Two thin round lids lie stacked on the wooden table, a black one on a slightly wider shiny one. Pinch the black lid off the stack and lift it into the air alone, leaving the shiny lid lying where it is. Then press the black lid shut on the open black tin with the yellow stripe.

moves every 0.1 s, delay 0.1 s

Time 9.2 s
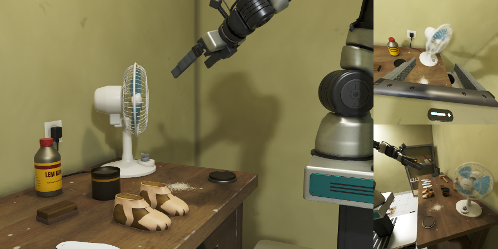C508 R501505539447550569571481568128e618431490

hold
R503502504498500499500
R509505511496501498500
R517514522491502496500
R524527530487503494500
R529541535483504492500
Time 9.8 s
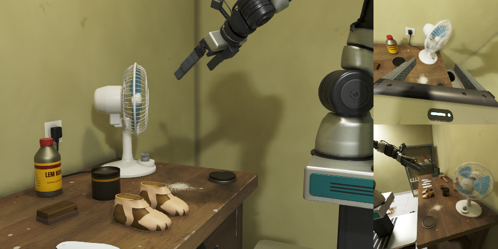C508 R505509544450557566571483568128e620432490

R531553536481504491500
R531562534479504490500
R530567531479504490500
R527570528478505490500
R526571525478505489500
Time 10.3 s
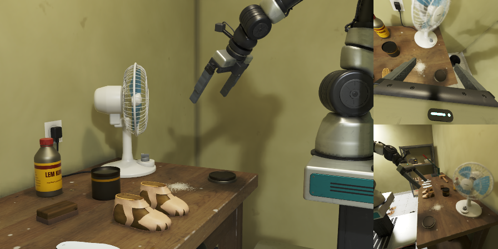C508 R517532557462579549573493568128e613430494

R521560521482504491500
R514541515488503494500
R509525510
R506517506497501498500
R505514505497501499500
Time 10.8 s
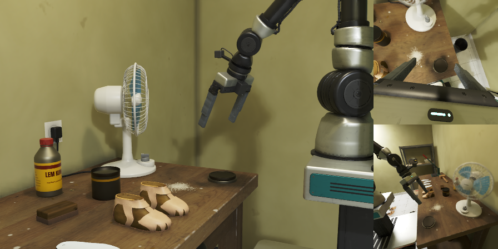C508 R523549562471588536576498566128e599429497

R504513505497501499500
R504513505497501499500
R503513505498500499500
R503513505498500498500
R504512505
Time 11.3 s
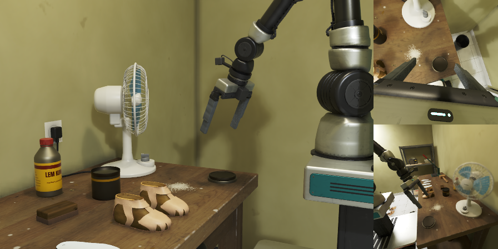C508 R524555564472590533576500565128e590429498

R504513505498501499500e484502505
R504514505498501499500e488502509
R504516505e490502514
R504518505e491503517
R504519505
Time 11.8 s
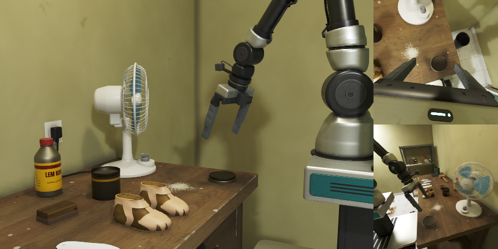C508 R526559566474591532576499565128e586430499

R503518505
R503517504
R503516505
R503517505
R503517505
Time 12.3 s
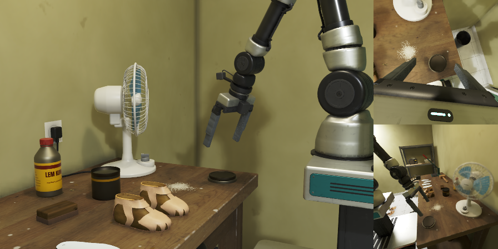C508 R527566568474591531576500564128e582431505

R504528508
R505542512
R504547512e466520541
R502543510e466520534
R501528506e474515520
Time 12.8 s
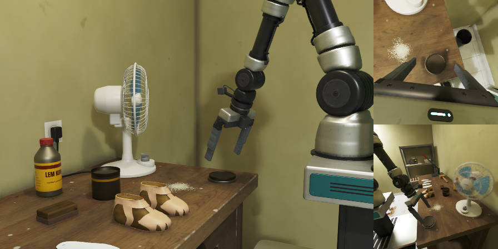C508 R528581572474592531577500564128e571437519

R500515502
R500506501
hold
hold
hold
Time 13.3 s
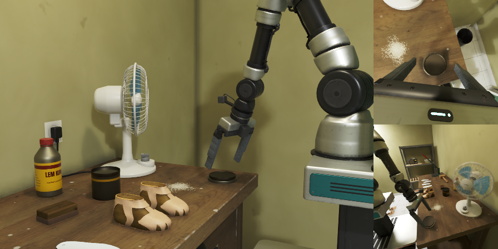C508 R528585573474591531577500564128e567439521

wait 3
R498508502
R497516503500500500491
R496524504e474516511
R496525504500500500485e470518510
R497521503e474516507
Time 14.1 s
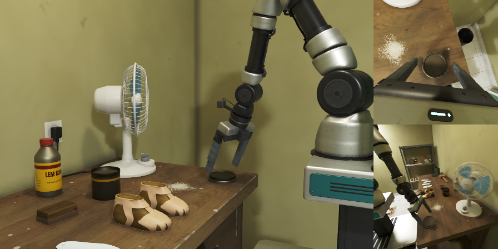C508 R527591574474592531577500564110e561443525

R498515502e481511504
Re489507502
hold
hold
R500500501500500500468
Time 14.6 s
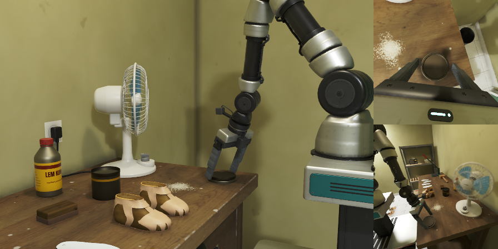C508 R527594574474591531577500564110e556446526

hold
hold
R500500500
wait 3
R500493500
R499484500
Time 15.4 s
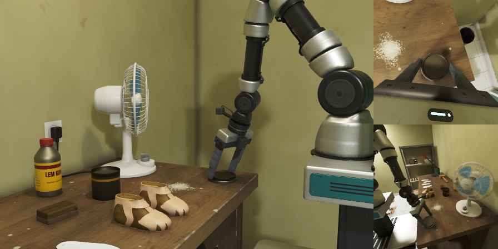C508 R527594574474591531577500564093e557446526

R498471499
R496463498
R494461497
R492465496
R494476497
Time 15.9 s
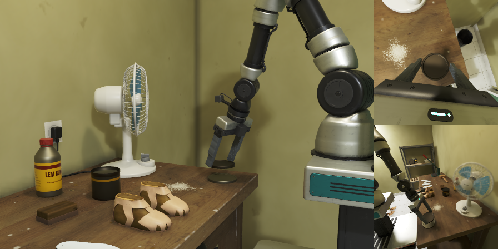C508 R526583574474591531577500564093e566440521

R496487498
hold
hold
hold
R493495497500498501500
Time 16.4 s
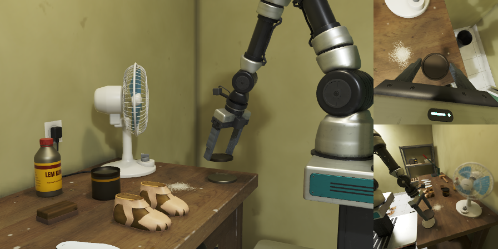C508 R524578573474591531577500564093e571437518

R484489493501496501500
R470483486501492502500
R457480479502489502500
R447481474502487503500
R439483470502486503500
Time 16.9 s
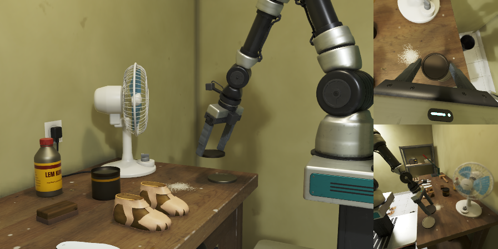C508 R515573569470591530571500571093e573435516

R434486468501485504500
R432489466501485504500
R432492466501485504500
R432494465502485504500
R431496466502484504500
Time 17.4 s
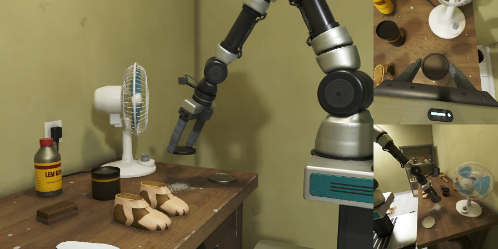C508 R487568555460588524554501584091e566437514

R431498466502484504490
R431500466502485504490
R432502466502485504490
R435504467502485504500
R439505470502486503500
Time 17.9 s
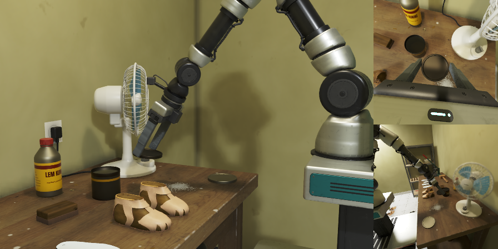C508 R460568542451586517535501594092e553444515

R450506476502489503500
R461505481501491502500
R477504489e486510498
R488501494e493505498
R496501498500499501500e497501497
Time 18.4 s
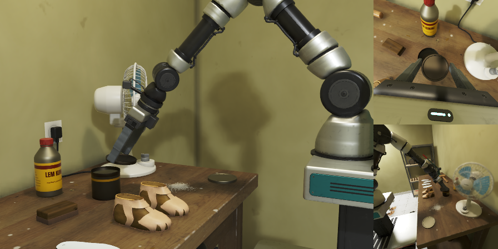C508 R445570536448584513524500597092e546449517

hold
R500500500
R500500500
hold
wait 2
R492501495
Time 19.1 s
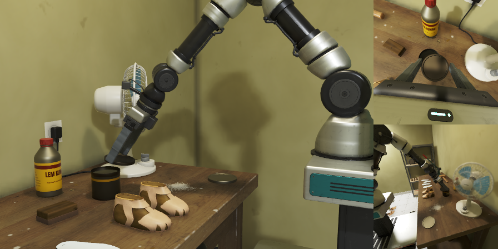C508 R445570535447584513524500597092e545449516

R485504490
R478508487501500500500
R477512487
R482513491
R488511496
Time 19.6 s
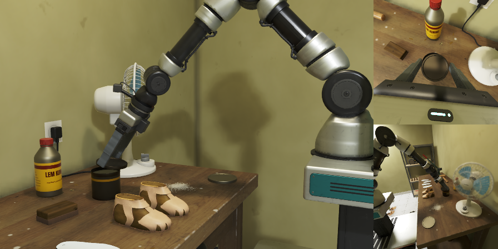C508 R438573531447584513524499597092e539453513

R492507499
R493503501500500500500
R494503502499500498500
R494503502499500496500
R495504501498500493500
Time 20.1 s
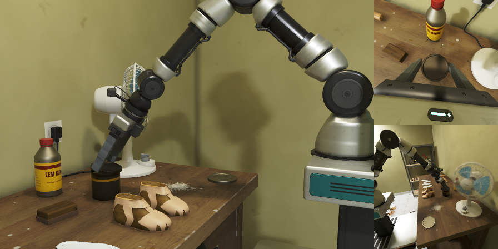C508 R435575532449585513524499597092e536456514

R497505501498500491500
R497506501498500490500
R498506501498500491500
R499505500498500493500
hold
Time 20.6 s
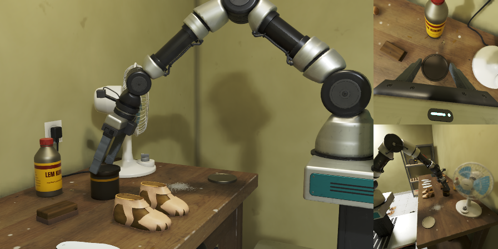C508 R434577532459591511524499597092e534461520

hold
hold
hold
hold
R500505500
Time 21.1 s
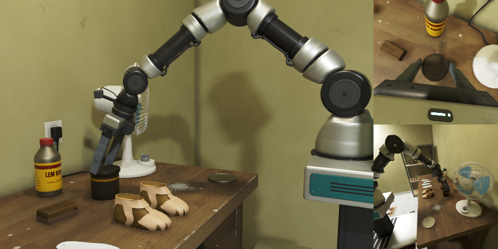C508 R434577532461591510524499597092e534462521

R500508500
R500511500
R500514500
R500515500
R500516500
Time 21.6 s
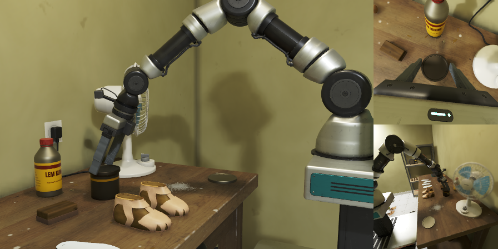C508 R434577532460591510524499597092e533462521

R501517500
hold
hold
hold
R500511500
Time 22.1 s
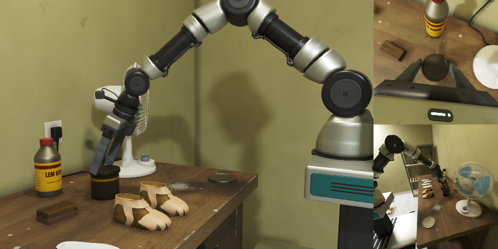C508 R434578532459591510524500597092e533462521

R500506500
R500502500
R500499500
R500497500
R500496500
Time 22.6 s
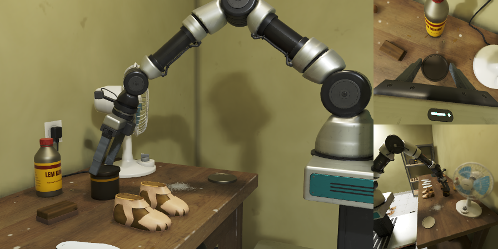C508 R434578532460591510524500597092e534462521

hold
hold
hold
hold
hold
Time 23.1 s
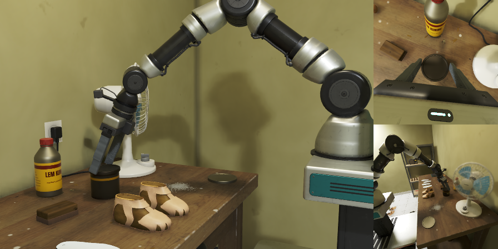C508 R434577532461591510524500597092e534462521

R501500499
R501502499
hold
R500502500500500500522
hold
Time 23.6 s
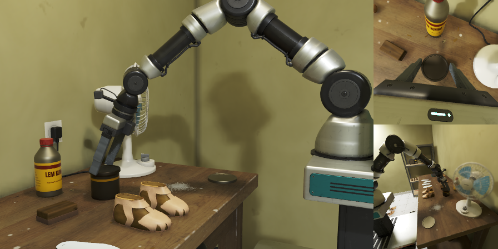C508 R434578532461591510524500597092e534462521

hold
hold
R501499500
R502492500
R504483499500500500514
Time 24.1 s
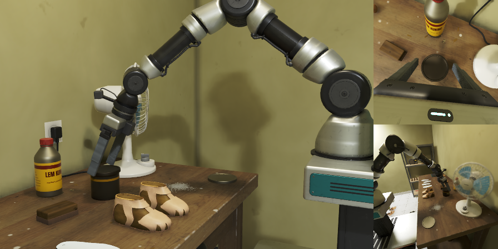C508 R434578532461591510524500597114e533462521

R508470498
R511459497
R515451496
R517448496
R517453496
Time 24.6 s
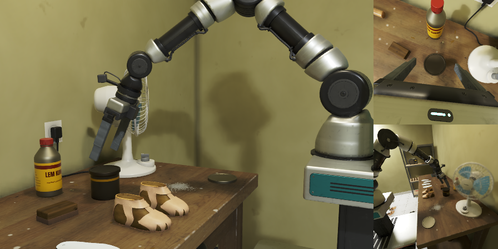C508 R437564531460591510524500597128e540455520

R515462496
R510476497
R505487499
hold
hold
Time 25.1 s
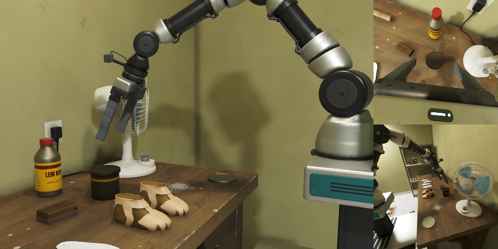C508 R442552530461591510524500597128e549448519

hold
hold
hold
hold
hold
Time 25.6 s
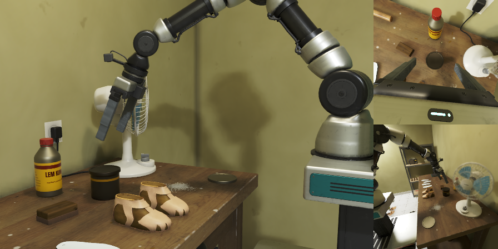C508 R442552530461591510524500597128e549448519

hold
hold
hold
hold
hold
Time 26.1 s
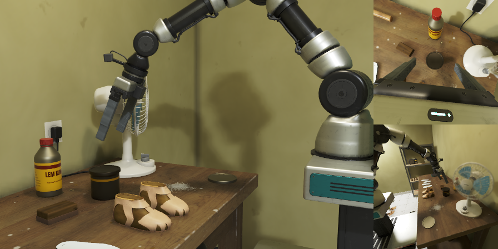C508 R442552530461591510524500597128e549448519

hold
hold
hold
hold
hold
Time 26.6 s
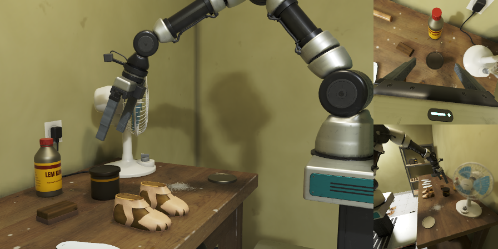C508 R442552530461591510524500597128e549448519

done
